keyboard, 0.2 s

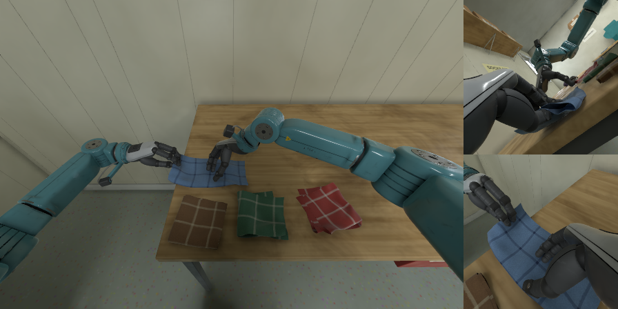R -56 398 324, -46 76 -46, -37 31 88, 44, tips 15 17 124, 21 76 125, 4 76 125. L -178 394 353, 76 64 4, -64 76 -4, 0, tips 16 -43 122, 21 -56 125, 4 -54 124. Base. Head 0 45. Camera 1226, 0 71 71, 100 0 0

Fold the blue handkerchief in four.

L> d6 r16 j4
